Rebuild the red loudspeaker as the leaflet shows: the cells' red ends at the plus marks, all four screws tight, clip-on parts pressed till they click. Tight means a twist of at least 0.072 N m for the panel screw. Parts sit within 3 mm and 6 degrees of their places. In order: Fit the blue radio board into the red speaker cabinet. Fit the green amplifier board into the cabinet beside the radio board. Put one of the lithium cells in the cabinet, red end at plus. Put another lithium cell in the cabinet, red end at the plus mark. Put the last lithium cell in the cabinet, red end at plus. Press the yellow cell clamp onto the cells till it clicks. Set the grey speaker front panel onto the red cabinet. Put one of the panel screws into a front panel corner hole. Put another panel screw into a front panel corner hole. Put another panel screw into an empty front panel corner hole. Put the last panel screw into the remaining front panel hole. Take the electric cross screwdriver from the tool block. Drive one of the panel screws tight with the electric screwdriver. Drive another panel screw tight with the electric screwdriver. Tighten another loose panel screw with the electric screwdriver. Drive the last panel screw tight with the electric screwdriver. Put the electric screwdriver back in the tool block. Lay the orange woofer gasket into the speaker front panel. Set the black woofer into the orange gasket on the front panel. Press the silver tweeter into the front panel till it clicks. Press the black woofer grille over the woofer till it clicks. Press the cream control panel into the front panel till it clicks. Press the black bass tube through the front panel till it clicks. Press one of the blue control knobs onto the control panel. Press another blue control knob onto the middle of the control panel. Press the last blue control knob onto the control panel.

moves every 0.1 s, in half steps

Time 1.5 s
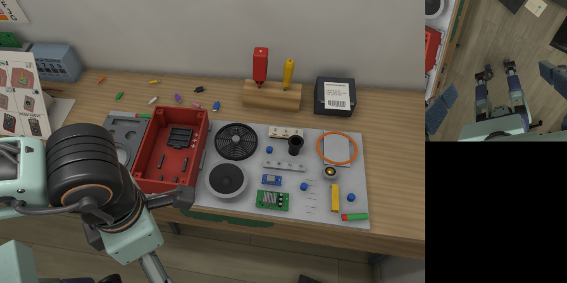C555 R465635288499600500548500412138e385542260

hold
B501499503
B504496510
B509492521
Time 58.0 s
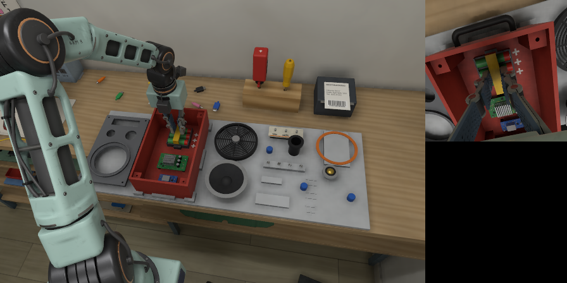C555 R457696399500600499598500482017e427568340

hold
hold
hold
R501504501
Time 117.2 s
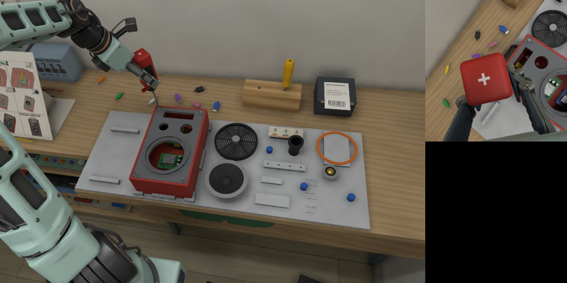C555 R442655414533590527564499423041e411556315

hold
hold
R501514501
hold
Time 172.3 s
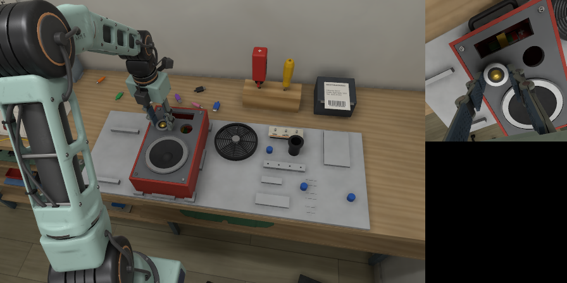C555 R447684396500600498594500465042e439558330

hold
R500504500
R500508500
R500514500
R500522500500500500500
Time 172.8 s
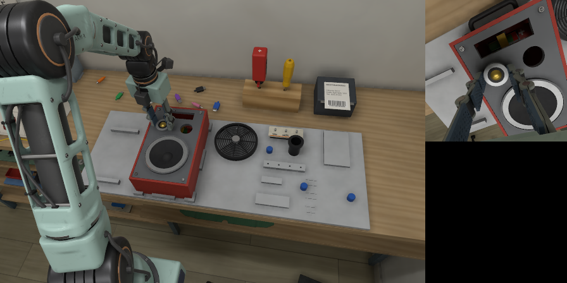C555 R447685396500600499594500465042e439558330

R500526500
R500528500
hold
hold
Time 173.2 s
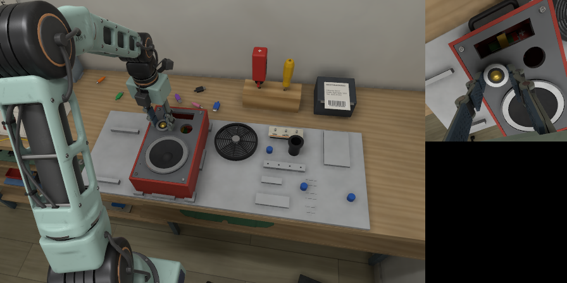C555 R447685396500600500594500466042e439558330

R500524500
hold
R500522500
R500516500
R500508500
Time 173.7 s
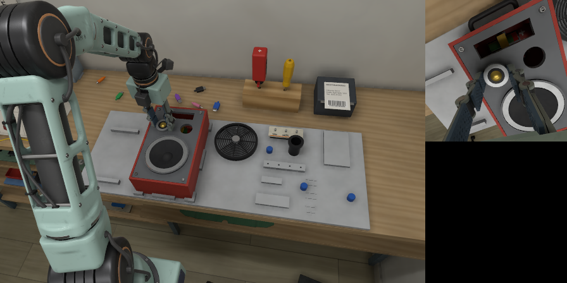C555 R447685396500600499594500465042e439558330

R500502500
R500496500
R500494500
hold
hold
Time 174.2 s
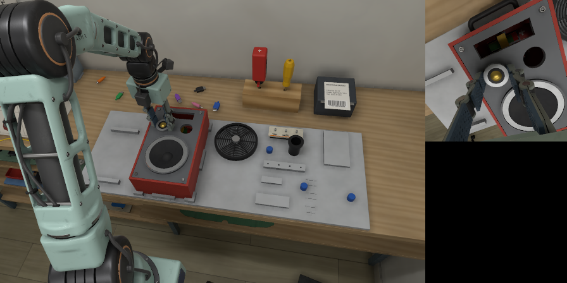C555 R447685396500600499594500465042e439558330

R500494500500500500510
hold
hold
hold
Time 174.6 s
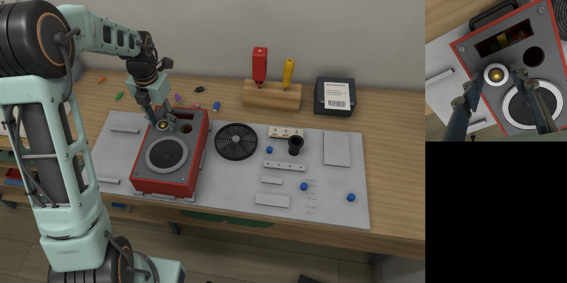C555 R447685396500600499594500465052e439558329

hold
hold
R501480499
R506462498
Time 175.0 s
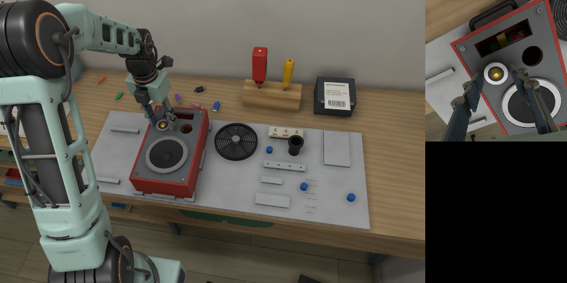C555 R447682396500600499594500465052e439557329

R527460497
R551472497499500499488
R575486497
R591496497
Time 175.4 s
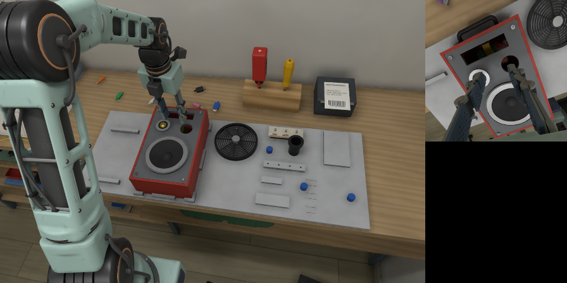C555 R460676396500600499594499465040e443555326

R597506494e529506512
R598510493
R597514494
R595520493
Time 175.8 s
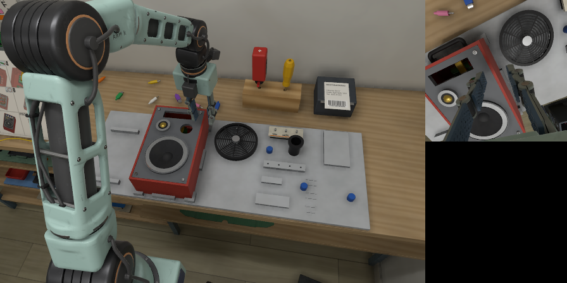C555 R479678395500600499594500465040e450558329

R594530494
R585540496
R572556497
R557568498
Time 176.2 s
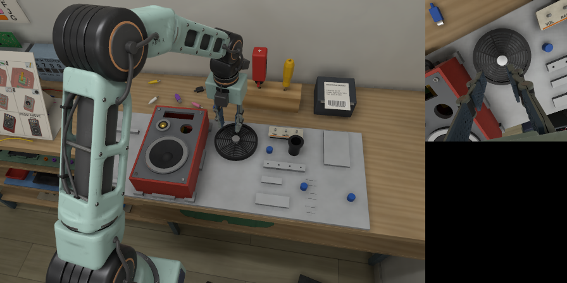C555 R499689394499600498594500465040e460564335

R531562499
R513550499
R503528500
hold
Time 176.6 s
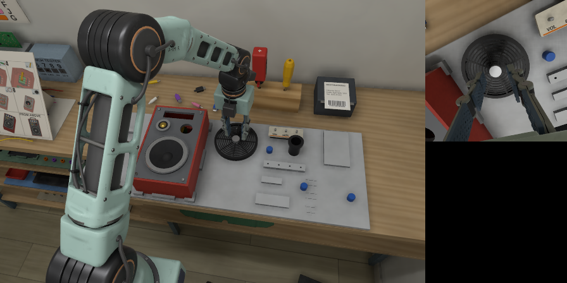C555 R502698393500600499594500465040e465570340

hold
hold
R497514500
R497528500
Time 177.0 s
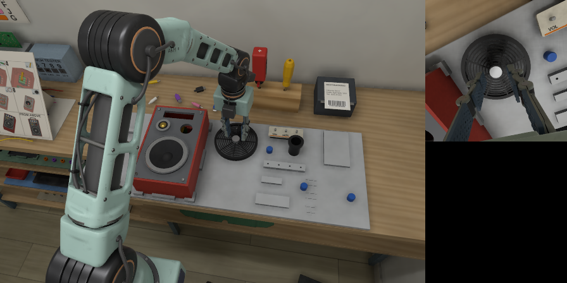C555 R502700393500600499594500465040e465570340

R499530499
R500520500
R500512500
hold
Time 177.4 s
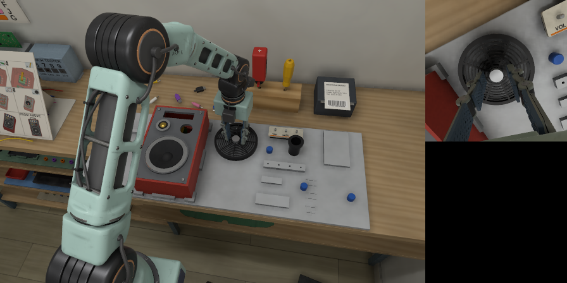C555 R501704393500600499594500465040e466572342

hold
R500498500501500501474
hold
hold
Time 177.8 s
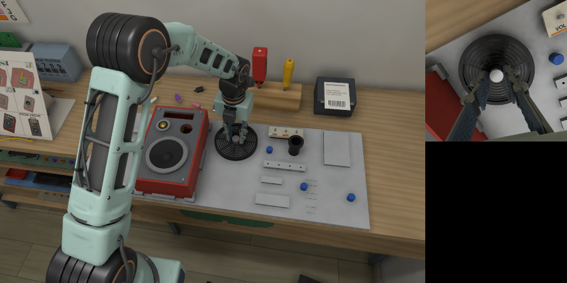C555 R502704393499600499594500465024e466572342

hold
hold
hold
hold
hold
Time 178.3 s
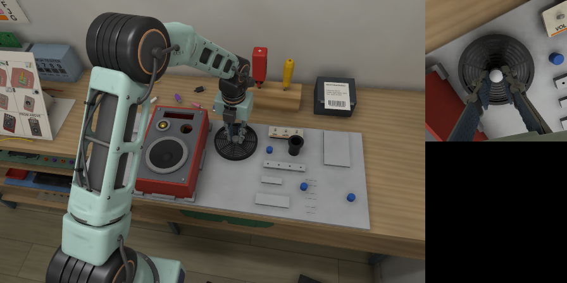C555 R501704393499600499594500465022e466572342

R501474499
R501444499
R497420497
R492406497
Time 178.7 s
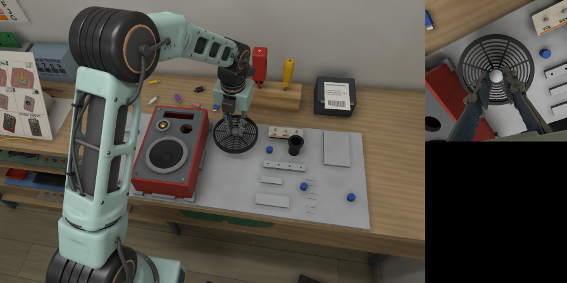C555 R502693393499600500594500465022e464567337

R475412490
R456424480
R435446469
R417462464
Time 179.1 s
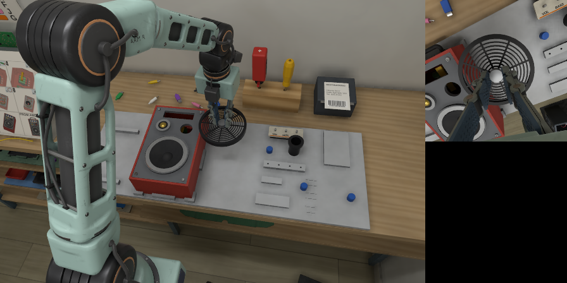C555 R490676388500600500594500465022e456557326

R409480461
R407492459
R407500459
R407502459
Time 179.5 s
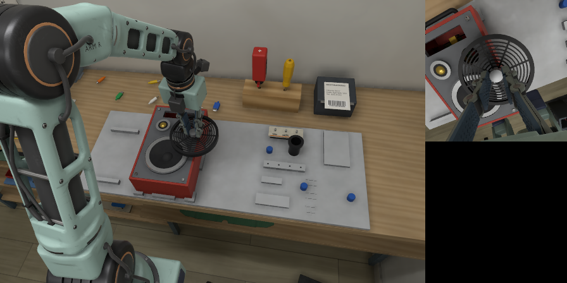C555 R470674379500600500594500465022e448550315

R407506459
R413510462
R434516471
R456518480
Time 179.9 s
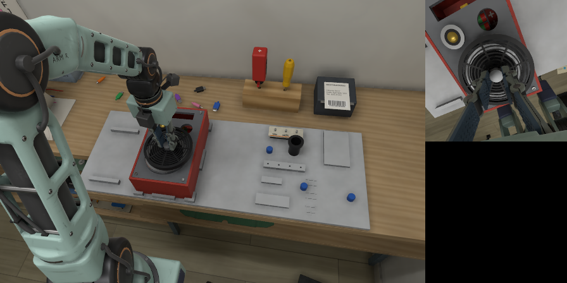C555 R455676372500600500594500465022e443547308

R475512490
R492504497
R500500500500500500500
hold
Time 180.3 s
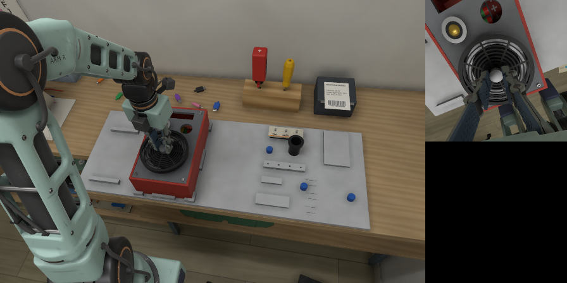C555 R451678370500600499594500465022e442547308

hold
R500506500
R501510501
R501510501
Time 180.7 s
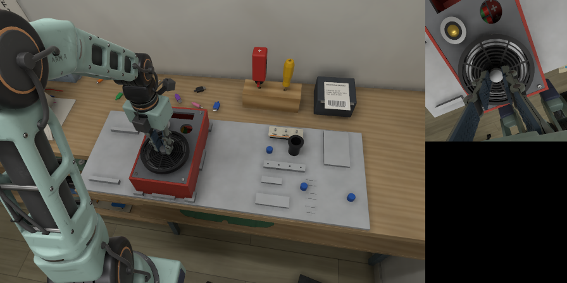C555 R452679370500600499594500465022e442547309

R500508500
R500508500
R500508500
hold
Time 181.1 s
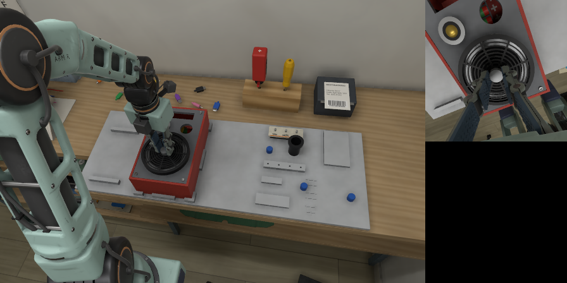C555 R452681371500600499594500465022e442548310

hold
hold
R500504500
R500510500
R500514500
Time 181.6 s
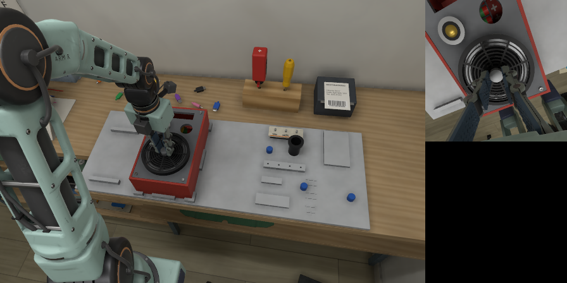C555 R452681370500600499594500465022e442548310

R500520500
R500524500
R500526500
hold
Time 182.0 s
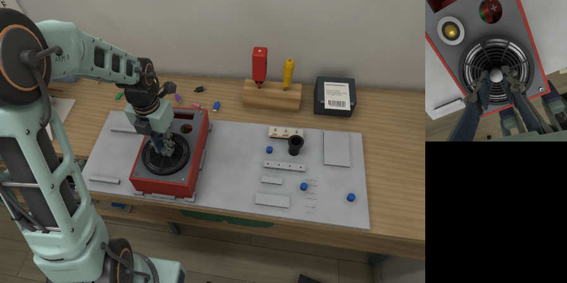C555 R452681370500600500594500465022e442548311

hold
R500518500
R500510500
R500502500
R500496500
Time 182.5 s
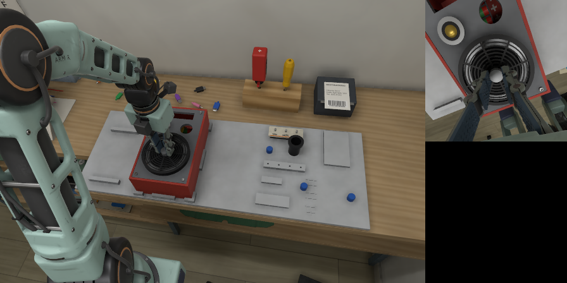C555 R452681370500600500594500465022e442548310

hold
hold
R500496500500500500510
hold
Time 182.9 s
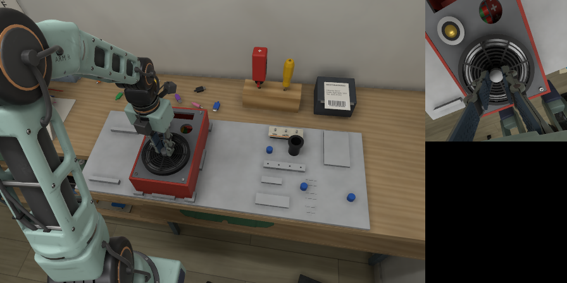C555 R452681370500600500594500465024e442548310

hold
hold
R500500500
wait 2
R500478500
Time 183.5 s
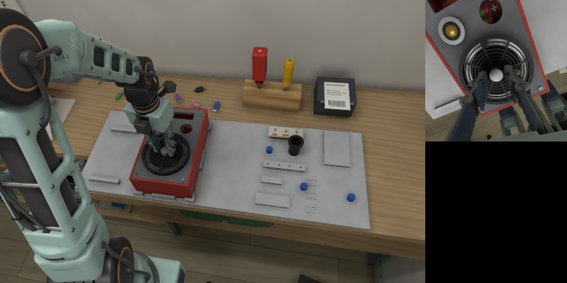C555 R452681370500600500594500465033e442547310

R506458500500504500500
R528464507500514500500
R554480516500526500519
R579500523499538501500
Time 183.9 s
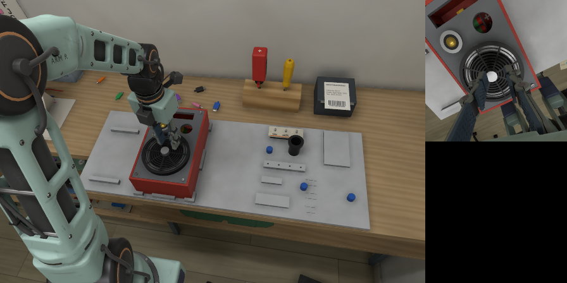C555 R458674372500600500590500455033e443546307

R595510528499546501500
R600518528499548499500
R602522530500548497500
R602524530501550499500e524532559
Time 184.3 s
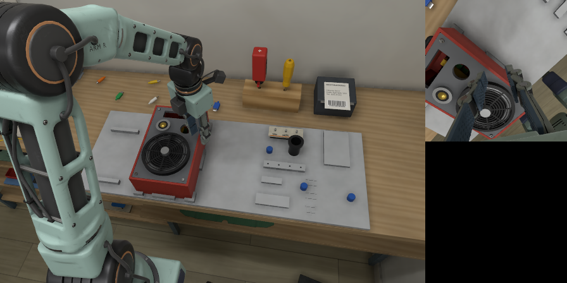C555 R479677379499600499568499426041e449551319

R600526528501548499500
R600526528501548499500
R602526530501548499500
R598526528501546499500
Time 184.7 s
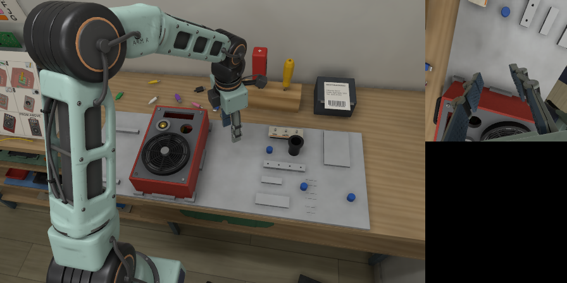C555 R499682385499600499540499409052e456561332

R598528528501548499500
R599528527501548499500
R598528528500548497500
R598530528500548497500
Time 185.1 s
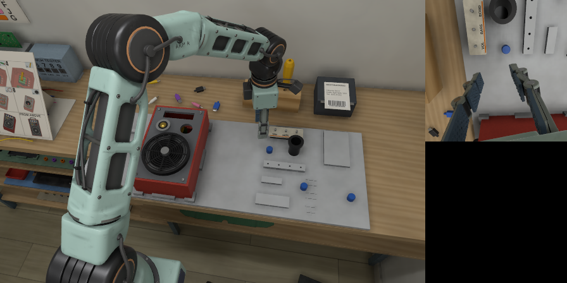C555 R523689392499600498500498400052e467574343

R593534529501544499500
R572532521501534499500
R550528514501524499500
R524518508503512497500
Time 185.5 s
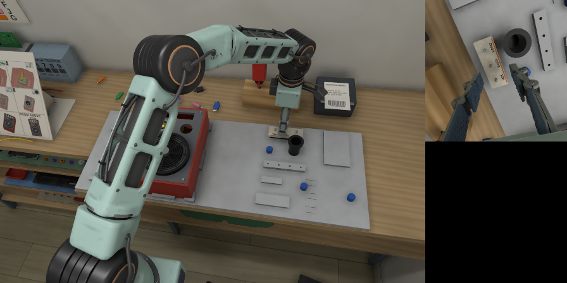C555 R539696397499600498473498404052e477588349

hold
hold
hold
hold
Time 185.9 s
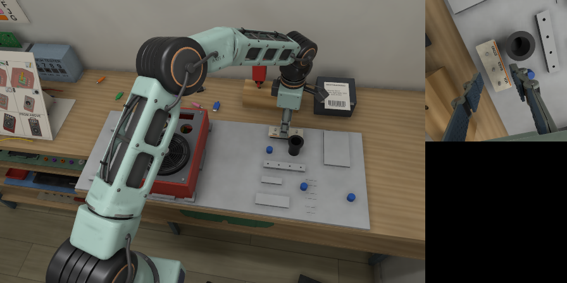C555 R540697397500600499472499404052e477588349

hold
R501516501
R501532501
R500534500
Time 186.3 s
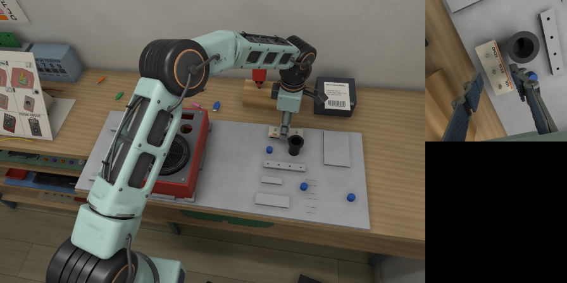C555 R540700397500600499472499404052e478590350

R500526500
R500514500
hold
hold
